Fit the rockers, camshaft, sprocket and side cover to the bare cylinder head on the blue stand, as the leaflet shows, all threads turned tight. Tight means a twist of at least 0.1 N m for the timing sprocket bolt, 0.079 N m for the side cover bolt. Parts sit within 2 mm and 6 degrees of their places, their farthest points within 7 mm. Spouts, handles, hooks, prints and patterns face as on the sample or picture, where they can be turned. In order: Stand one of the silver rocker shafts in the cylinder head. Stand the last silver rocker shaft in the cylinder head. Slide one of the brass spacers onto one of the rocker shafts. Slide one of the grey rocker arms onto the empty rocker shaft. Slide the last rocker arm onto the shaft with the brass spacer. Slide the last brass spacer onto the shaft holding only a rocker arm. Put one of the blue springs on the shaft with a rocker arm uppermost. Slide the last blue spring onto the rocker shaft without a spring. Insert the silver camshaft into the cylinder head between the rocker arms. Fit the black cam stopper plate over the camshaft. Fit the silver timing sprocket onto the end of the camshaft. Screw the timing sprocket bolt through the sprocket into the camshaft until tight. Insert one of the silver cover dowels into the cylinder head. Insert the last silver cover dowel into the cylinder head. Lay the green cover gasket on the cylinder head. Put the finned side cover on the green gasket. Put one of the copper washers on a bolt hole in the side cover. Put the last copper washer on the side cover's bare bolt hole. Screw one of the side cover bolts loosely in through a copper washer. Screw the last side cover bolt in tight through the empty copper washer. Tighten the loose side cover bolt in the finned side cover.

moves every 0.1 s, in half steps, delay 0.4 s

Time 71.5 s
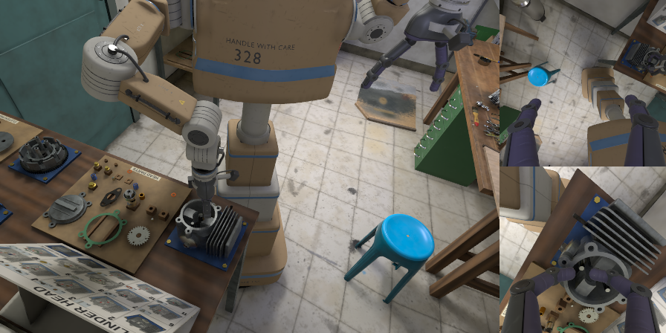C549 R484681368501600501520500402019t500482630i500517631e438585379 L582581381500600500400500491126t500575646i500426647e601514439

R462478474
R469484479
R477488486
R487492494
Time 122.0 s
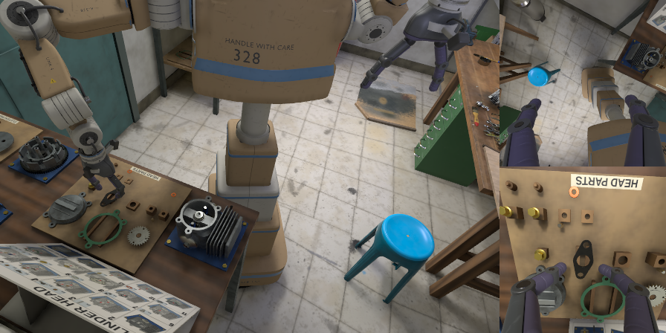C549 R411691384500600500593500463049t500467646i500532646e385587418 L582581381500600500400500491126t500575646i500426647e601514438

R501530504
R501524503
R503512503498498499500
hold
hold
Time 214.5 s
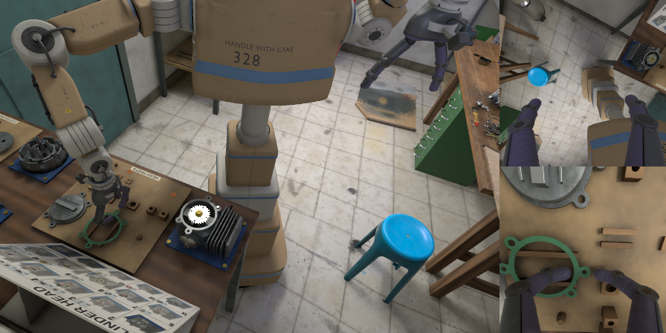C549 R419700370500600499537501593032t500475631i500524631e396592403 L582581381500600500400500491126t500575646i500426647e600515439

hold
Rt500499499i500498499
Rt500500498i500497497
Rt500502499i500495498
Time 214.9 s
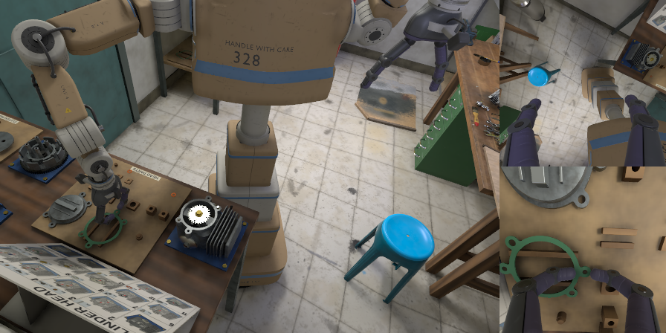C549 R419700370500600499537501593019t500482631i500518631e396592403 L582581381500600500400500491126t500575646i500426647e600515439

Ri500497499
Rt500502499
hold
hold
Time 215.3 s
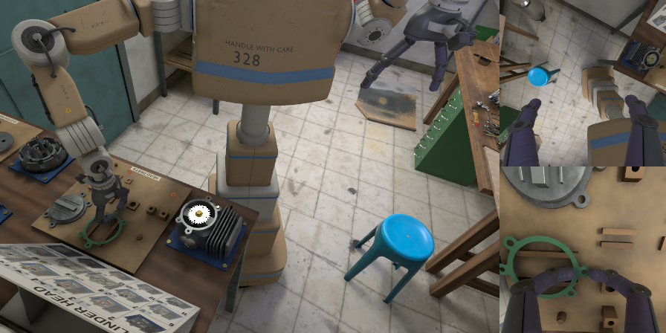C549 R419700370500600499537501593018t500481630i500516630e396592403 L582581381500600500400500491126t500575646i500426647e600515439

R503480503
R508460503
R522438503
R539422505
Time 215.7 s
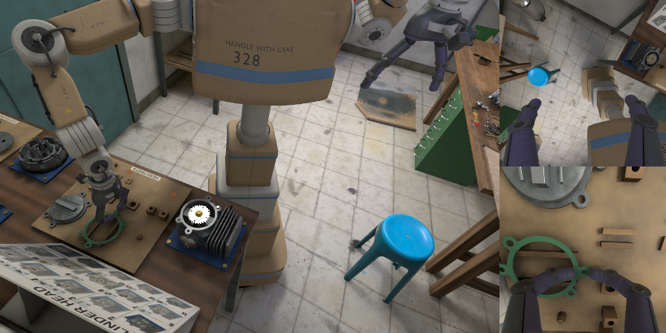C549 R419700370500600499537501593018t500482630i500516631e396592403 L582581381500600500400500491126t500575646i500426647e600515439

R556412504e510458484
R570418507502500501500e524458472 Le500500494
R588440509
R600466509
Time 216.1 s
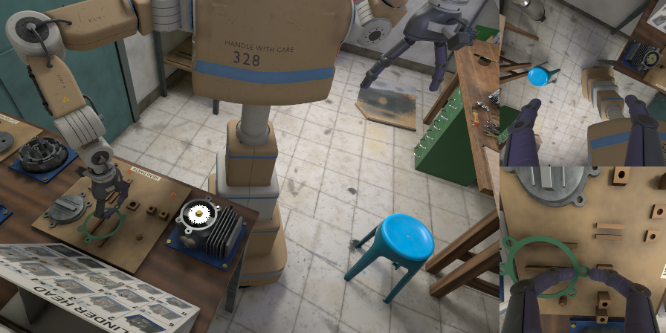C549 R422691370500600499537501593018t500482630i500516631e394589404 L582581381500600500400500491126t500575646i500426647e600515439

R609480510
R611486511
R611488511
R612488511e596492448
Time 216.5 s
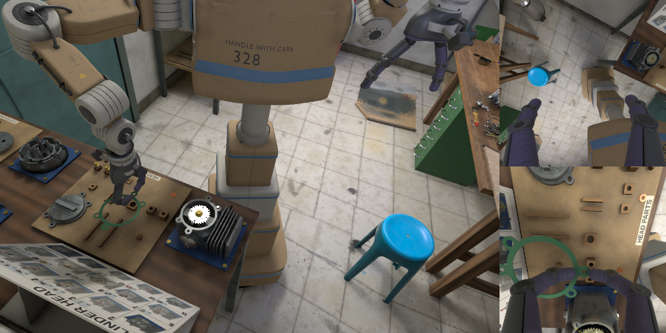C549 R438676372500600499537501593018t500482630i500516631e398581400 L582581381500600500400500491126t500575646i500426647e600515438

R612488511e596494455
R607488509
R592492509
R575500509
